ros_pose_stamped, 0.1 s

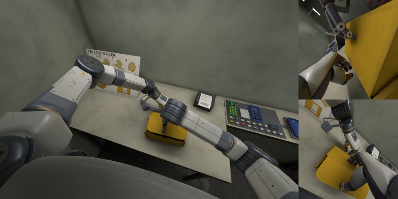R 399 27 1024, -21 -1 -98, 98 3 -21, 76, tips 15 1 124, 21 93 125, 4 93 125, -13 93 122, -27 94 108. L 527 33 924, -3 -25 -97, 14 96 -26, 10, tips 15 -35 124, 21 -59 126, 4 -59 125, -12 -60 122, -28 -62 110. Head 18 52. Camera 121 23 1564, 58 19 -79, 31 -95 0
right_pose: {position: {x: 0.3994, y: 0.0274, z: 1.0241}, orientation: {x: -0.692, y: -0.714, z: 0.077, w: 0.075}}
right_gripper: {position: 0.0764}
right_thumb: {thumb_x: 0.0148, thumb_y: 0.0014, thumb_z: 0.1240}
right_index: {index_x: 0.0211, index_y: 0.0927, index_z: 0.1253}
right_middle: {middle_x: 0.0041, middle_y: 0.0929, middle_z: 0.1249}
right_ring: {ring_x: -0.0125, ring_y: 0.0927, ring_z: 0.1217}
right_little: {little_x: -0.0274, little_y: 0.0936, little_z: 0.1076}
left_pose: {position: {x: 0.5273, y: 0.0335, z: 0.9237}, orientation: {x: -0.072, y: -0.989, z: 0.129, w: 0.008}}
left_gripper: {position: 0.0096}
left_thumb: {thumb_x: 0.0150, thumb_y: -0.0347, thumb_z: 0.1242}
left_index: {index_x: 0.0212, index_y: -0.0593, index_z: 0.1256}
left_middle: {middle_x: 0.0041, middle_y: -0.0593, middle_z: 0.1249}
left_ring: {ring_x: -0.0124, ring_y: -0.0599, ring_z: 0.1217}
left_little: {little_x: -0.0276, little_y: -0.0623, little_z: 0.1095}
head: {pan: 0.315, tilt: 0.909}

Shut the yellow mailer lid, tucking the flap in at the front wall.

right_pose: {position: {x: 0.3950, y: 0.0265, z: 1.0178}, orientation: {x: -0.692, y: -0.720, z: 0.041, w: 0.041}}
right_gripper: {position: 0.0757}
right_thumb: {thumb_x: 0.0148, thumb_y: 0.0014, thumb_z: 0.1250}
right_index: {index_x: 0.0211, index_y: 0.0919, index_z: 0.1251}
right_middle: {middle_x: 0.0041, middle_y: 0.0919, middle_z: 0.1249}
right_ring: {ring_x: -0.0124, ring_y: 0.0930, ring_z: 0.1221}
right_little: {little_x: -0.0275, little_y: 0.0943, little_z: 0.1076}
left_pose: {position: {x: 0.5220, y: 0.0338, z: 0.9247}, orientation: {x: -0.069, y: -0.989, z: 0.130, w: 0.008}}
left_gripper: {position: 0.0098}
left_thumb: {thumb_x: 0.0151, thumb_y: -0.0345, thumb_z: 0.1242}
left_index: {index_x: 0.0207, index_y: -0.0588, index_z: 0.1253}
left_middle: {middle_x: 0.0041, middle_y: -0.0595, middle_z: 0.1249}
left_ring: {ring_x: -0.0124, ring_y: -0.0598, ring_z: 0.1217}
left_little: {little_x: -0.0276, little_y: -0.0619, little_z: 0.1095}
